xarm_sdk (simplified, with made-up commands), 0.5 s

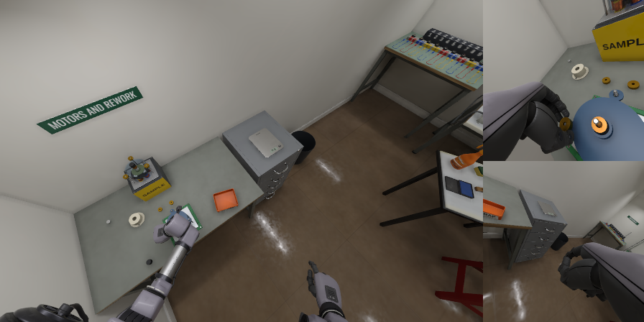R 231 -250 246, 0 0 -100, 100 0 0, 0, tips 32 78 94, 26 110 121, 5 41 64, -11 37 59, -27 36 54. L 222 401 106, 0 -1 -100, 44 -90 1, 23, tips 15 -27 124, 22 -65 125, 5 -65 125, -12 -43 56, -28 -40 51. Base. Camera 223 21 1019, 47 15 -87, 31 -95 0
right.set_servo_cartesian([231.1, -250.4, 246.3, -179.9, 0.1, 90.1])
right.set_gripper_position(0)
right.move_thumb(32.5, 78.2, 94.3)
right.move_index(26.5, 110.1, 121.2)
right.move_middle(5.0, 40.7, 63.7)
right.move_ring(-11.2, 37.4, 58.7)
right.move_little(-26.9, 36.3, 54.3)
left.set_servo_cartesian([221.9, 401.5, 105.5, 179.7, 0.3, 25.9])
left.set_gripper_position(206)
left.move_thumb(14.7, -26.7, 123.7)
left.move_index(22.1, -65.1, 125.3)
left.move_middle(5.0, -64.8, 124.7)
left.move_ring(-11.8, -42.9, 56.1)
left.move_little(-27.7, -40.1, 51.2)
base.move(0.0, 0.0, 0.0)

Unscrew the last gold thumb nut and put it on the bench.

right.set_servo_cartesian([231.1, -250.3, 246.4, -179.9, 0.1, 90.1])
right.move_thumb(32.4, 78.1, 94.3)
right.move_index(26.5, 110.0, 120.8)
right.move_middle(5.0, 40.1, 64.1)
right.move_ring(-11.1, 37.9, 58.4)
right.move_little(-26.6, 36.3, 54.2)
left.set_servo_cartesian([220.8, 400.3, 105.2, 180.0, 0.0, -38.8])
left.set_gripper_position(282)
left.move_thumb(14.7, -23.6, 124.7)
left.move_index(22.3, -70.5, 126.0)
left.move_middle(5.0, -69.5, 125.2)
left.move_ring(-11.4, -40.1, 66.0)
left.move_little(-27.4, -38.0, 58.9)
base.move(0.0, 0.1, 0.0)
